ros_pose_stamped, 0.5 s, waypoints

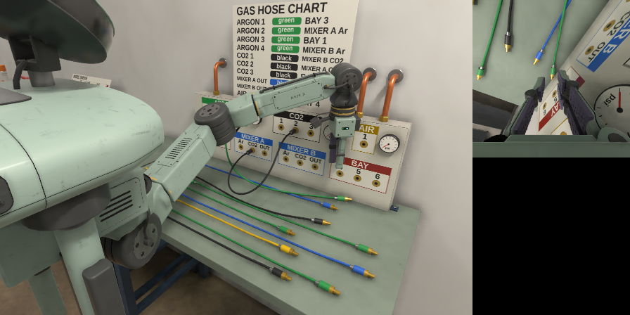R 807 -225 154, 11 -2 -99, 83 54 8, 23. Base. Camera -8 -458 519, 73 55 -41, 60 -80 -1
pose: {position: {x: 0.8072, y: -0.2249, z: 0.1541}, orientation: {x: 0.477, y: 0.877, z: 0.019, w: 0.054}}
gripper: {position: 0.0228}
base: {forward: 0.0000, left: 0.0000, turn_left: 0.000}

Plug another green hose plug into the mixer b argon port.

pose: {position: {x: 0.8072, y: -0.2249, z: 0.1091}, orientation: {x: 0.485, y: 0.873, z: 0.018, w: 0.057}}
base: {forward: -0.0002, left: -0.0001, turn_left: 0.000}
